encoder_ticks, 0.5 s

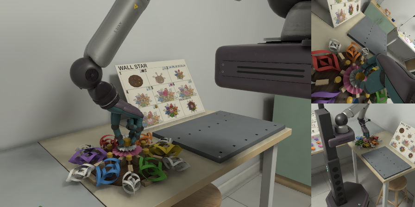R joints -16 71 35 91 116 -75 -3, 418 198 64, 0 0 -100, -3 -100 0, 17, tips 16 29 124, 24 62 125, 6 60 125, -10 43 56, -22 42 51. Torso joints 836. Base. Camera -164 572 339, 75 -62 -24, -65 -76 -3
1863,2861,2446,3083,3366,1193,2012,17,16,29,124,24,62,125,6,60,125,-10,43,56,-22,42,51,836,0,0,2048

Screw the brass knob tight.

1982,2922,2484,2926,3703,1168,2357,2,19,50,117,22,51,121,5,52,122,-11,42,56,-22,42,51,836,0,0,2048
